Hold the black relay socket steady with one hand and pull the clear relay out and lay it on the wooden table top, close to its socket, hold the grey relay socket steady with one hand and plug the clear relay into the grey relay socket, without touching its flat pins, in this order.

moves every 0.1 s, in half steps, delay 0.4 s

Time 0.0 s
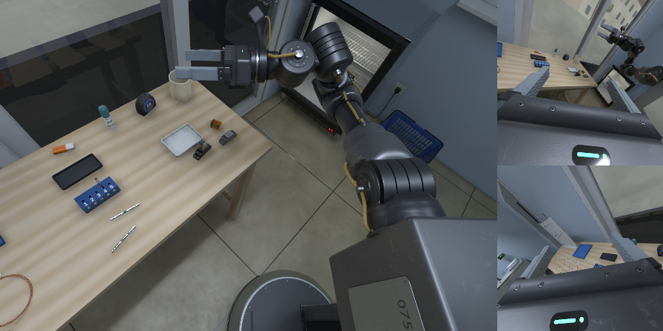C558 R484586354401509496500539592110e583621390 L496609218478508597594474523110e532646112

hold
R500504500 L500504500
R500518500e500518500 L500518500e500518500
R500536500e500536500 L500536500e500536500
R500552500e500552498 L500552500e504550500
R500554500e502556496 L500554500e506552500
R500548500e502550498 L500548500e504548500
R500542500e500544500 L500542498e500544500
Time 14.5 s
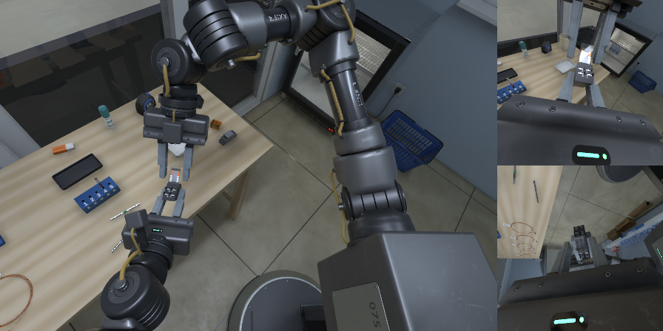C558 R484620309496583445600500493034e549562372 L484627305507534594600500492023e498632190

R502500502514500499500
hold
hold
hold
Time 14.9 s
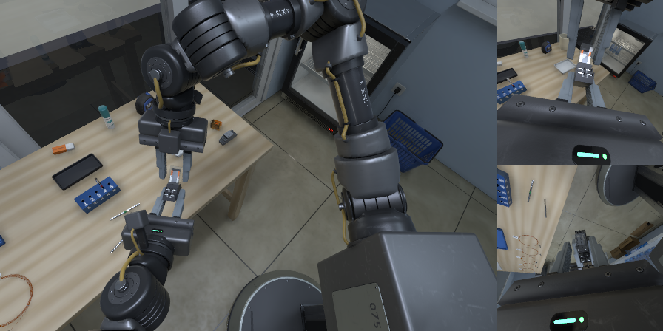C558 R484620310498594466600500493034e545552362 L484626305507534594600500492023e498632190

R500498500500500500466
hold
hold
hold
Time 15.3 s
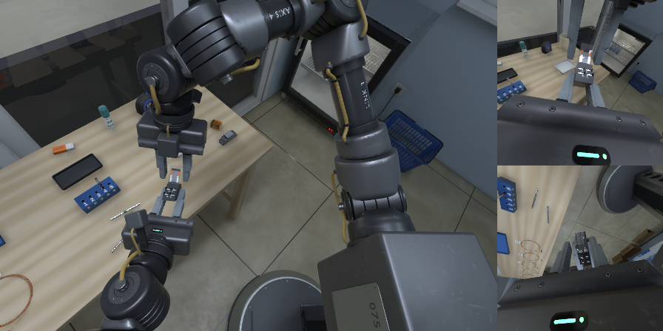C558 R484620310498595469600500493034e544551361 L484626305507534594600500492023e498632190

hold
hold
hold
hold
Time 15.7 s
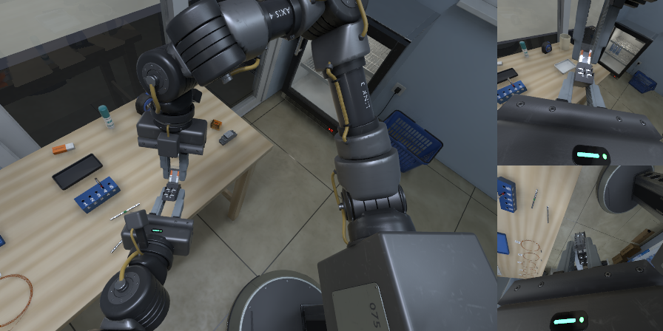C558 R484620310498595469600499493020e544551361 L484626305507534594600500493023e498632190

R500498502502504502500 L502500496
R500496504502506504500 L500502494
R500494506504508506500 L500506490
R500492508 L501508488
R500492510504502500500 L501508486
R496492510502494496500
R496492510502490494500
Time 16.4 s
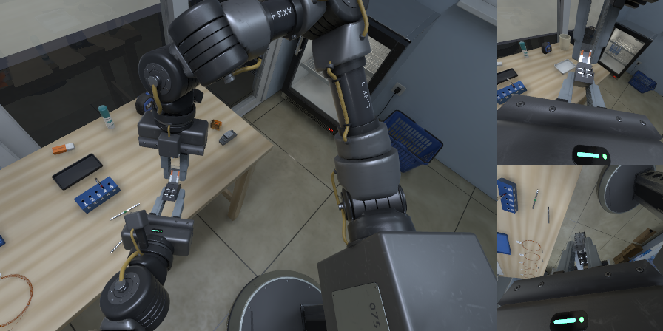C558 R485620310496595470600501491020e545551361 L484626305507534594600500492023e498632189

R496492510502492496500
R498492510502500500500
R500490510504508504500
R500490510504508506500
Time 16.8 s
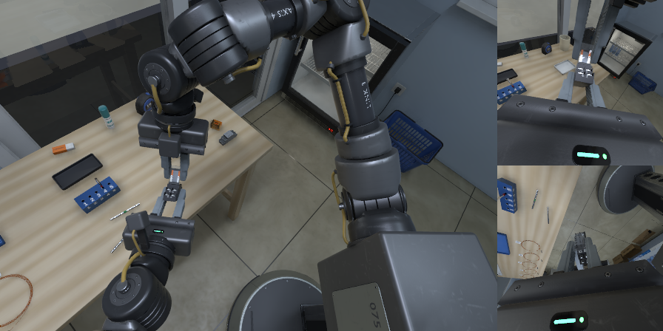C558 R485620310500595470600498495020e544551360 L484626305507533594600500493023e498633189

hold
L497510486
hold
hold
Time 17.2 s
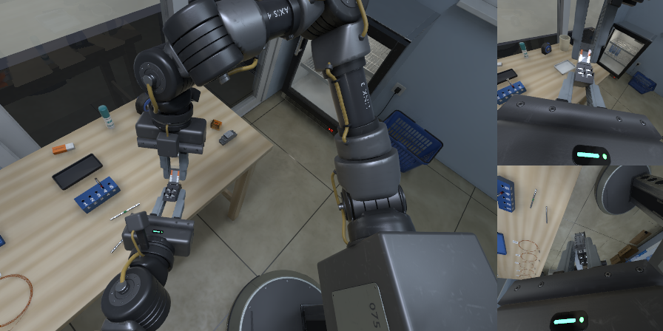C558 R485619310499595470600499494020e544551360 L484626305507533594600500492023e498633189

R500492510504506502500
R500492510504508504500 L499510486
R500490510504510506500
R500490510504508504500
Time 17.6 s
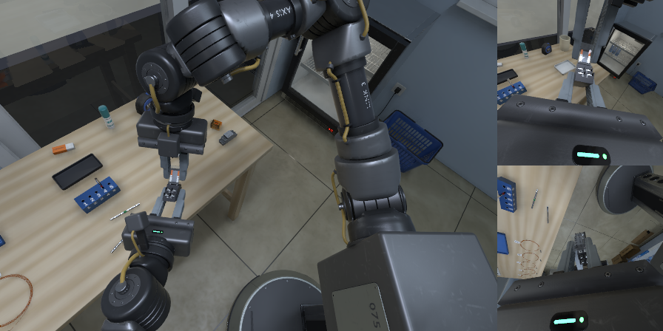C558 R485620310499595470600499494020e545551360 L484626305507533594600500493023e498633189

R498490510504502500500
R496490510504494496500
R494490510502488494500 L497510484
R496490510502488494500
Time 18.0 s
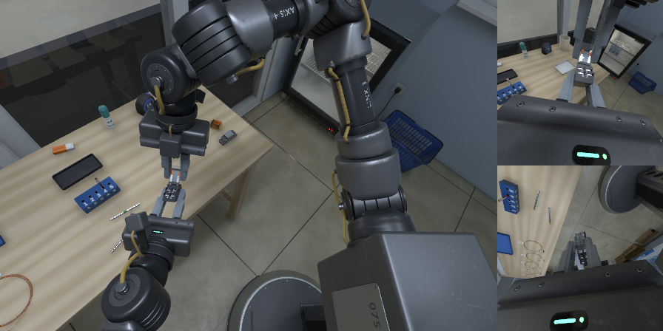C558 R485619310495595471599501489020e546551361 L484626305507533594600500492023e498633189

R498492510502498500500
R499492512504510506500
R501490512504516510500
R501490512504516508500
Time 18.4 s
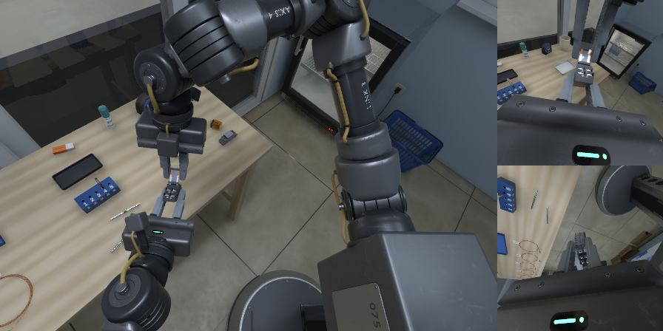C558 R484619310502596470600497497020e543550358 L484626305507533594600500493023e498633189

R500490510504506502500
R496492504502494496500
R496498498500486492500
R498500500498486492500 L498500498
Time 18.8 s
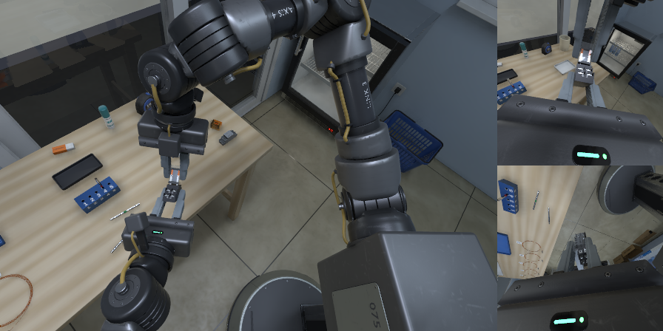C558 R485619311496596471599501489020e546550361 L484627304507533594600500493023e498633189

R500498502498496498500
R502498500500506504500
R504500500502508506500 L502500500
hold
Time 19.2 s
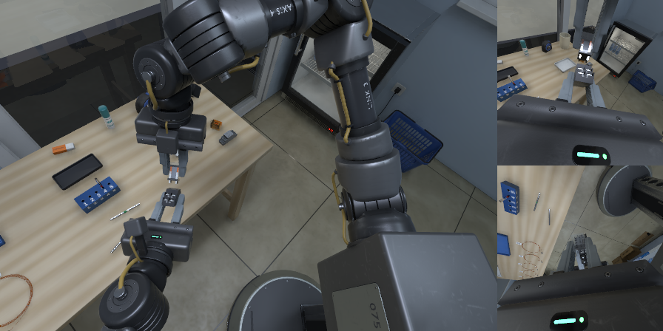C558 R484618311501596472600498496020e544549358 L484628303507534594600500492023e498633187

hold
R498498498
hold
R504500506498502500500
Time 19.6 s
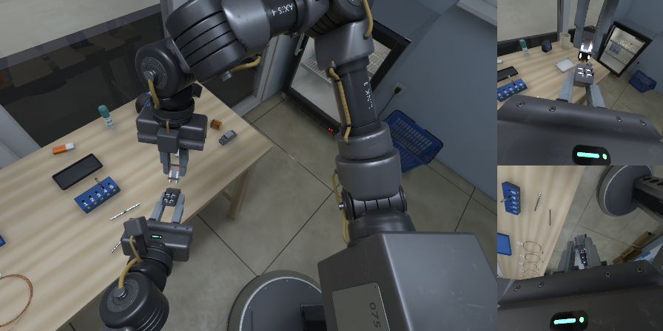C558 R485618312498596472600500492020e545549359 L484628303507534594600500492023e498634187

R507504516498504502500
R513518535494510504500
R522542553490520506500
R531564565486528507500
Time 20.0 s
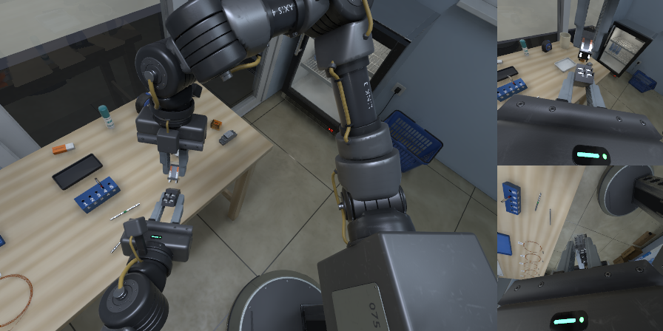C558 R484618312498596472600500492020e545549360 L484628303507534594600500492023e498634187

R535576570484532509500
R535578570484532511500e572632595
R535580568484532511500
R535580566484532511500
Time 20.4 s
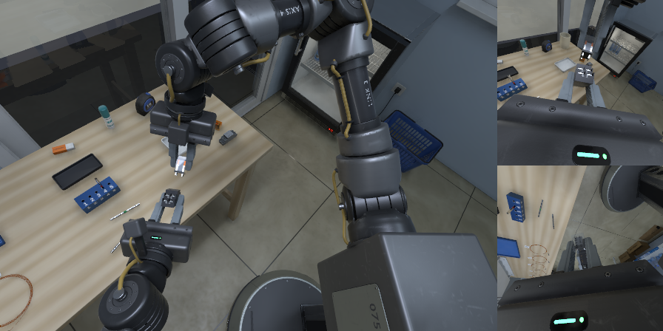C558 R488626321490594466598503480020e554560372 L484628302507534594600500492023e498634187

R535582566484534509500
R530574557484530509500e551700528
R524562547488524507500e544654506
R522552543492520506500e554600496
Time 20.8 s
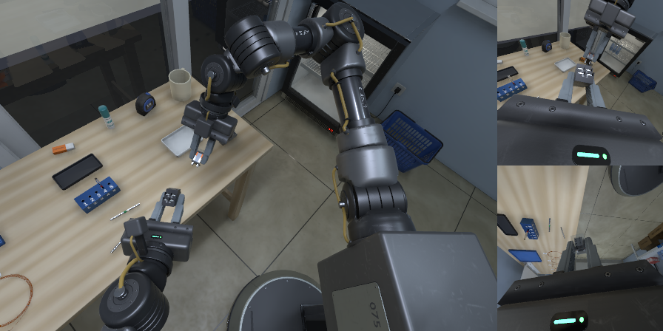C558 R495642335474587459590506458020e569590390 L484628303507534594600500492023e498634187

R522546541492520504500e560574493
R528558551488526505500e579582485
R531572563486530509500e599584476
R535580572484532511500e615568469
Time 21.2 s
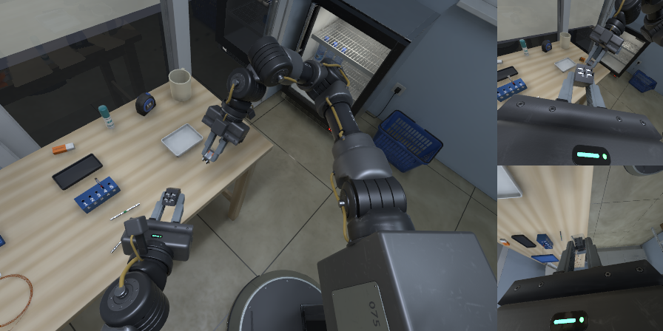C558 R500655345462581456581506441020e579623393 L484628303507534594600500492023e498633187

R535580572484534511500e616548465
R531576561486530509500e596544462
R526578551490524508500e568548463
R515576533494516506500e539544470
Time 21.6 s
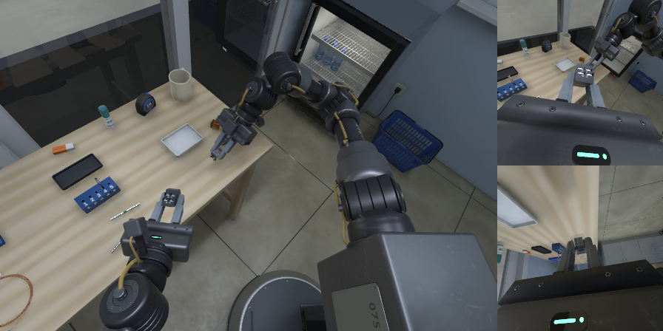C558 R506669358449574456567503426020e598638388 L484628303507534594600500492023e498634187

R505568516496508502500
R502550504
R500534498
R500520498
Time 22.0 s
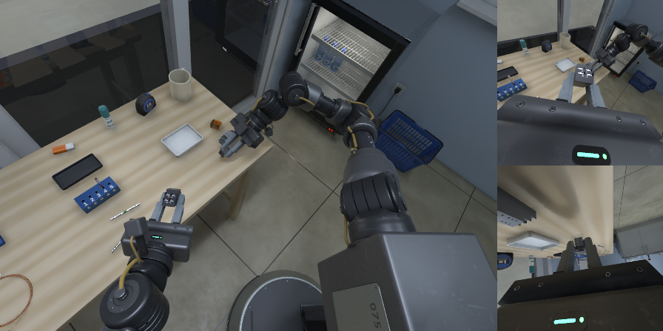C558 R511685368438567460554500416020e613647382 L484628303507534594600500492023e498634187

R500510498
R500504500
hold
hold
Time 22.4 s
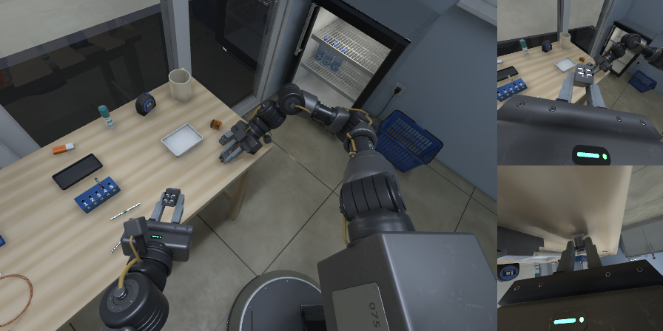C558 R511693369437567460553500415020e614650380 L484628303507534594600500492023e498634187

R500504500
R500506500
hold
R500508500500500500526
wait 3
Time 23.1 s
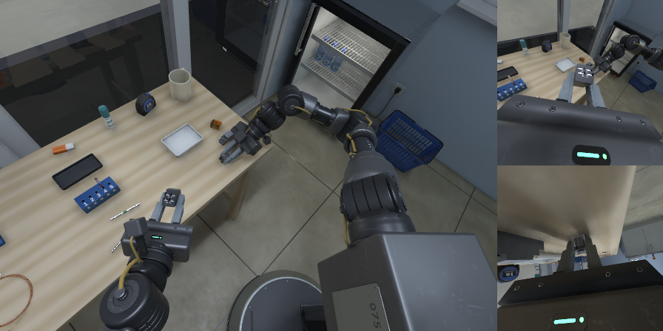C558 R511693369437567461553500415020e614650380 L484628302507534594600500492023e498634187

hold
hold
hold
hold
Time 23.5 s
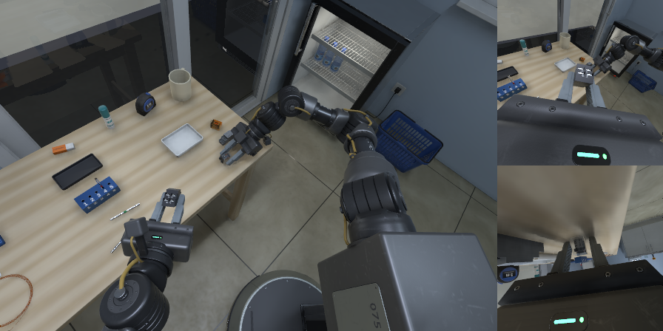C558 R512694369437567461553500415045e614651379 L484628303507534594600500492023e498634187

R498490500
R496474498
R496448494500498500500
R495426488500496500500
R487414471502488500500
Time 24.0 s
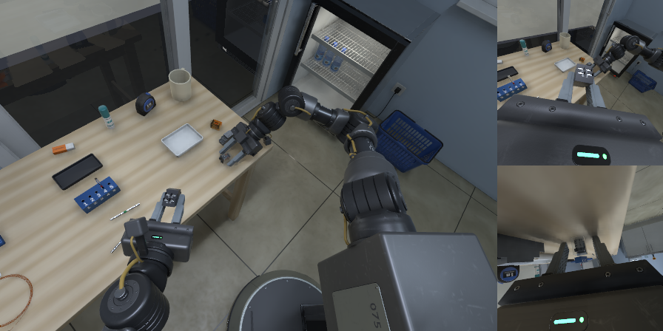C558 R512693369437567461553500415046e614651380 L484628303507534594600500492023e498634187

R480416455504480498500
R472418441504474496500
R469416433504470496500
R469418431504468496500
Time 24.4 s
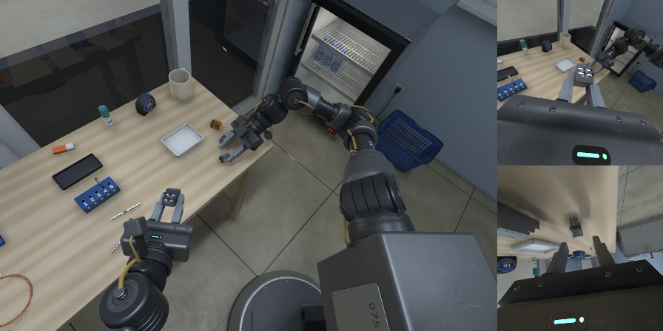C558 R510680366438567459556500417046e612646383 L484628303507534594600500492023e498634187

R469418431504468496500
R469418433504470498500
R471420431504470498500
R471418431504470496500
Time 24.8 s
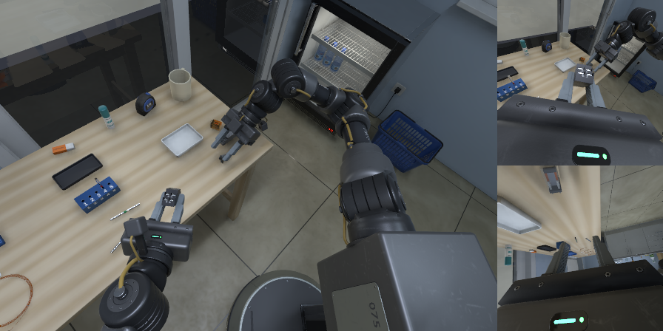C558 R505664353449570450571501430046e598634390 L484628303507534594600500492023e498634187

R469416431504468496500
R469418433504468496500
R469418431504468498500
R471418433504470498500
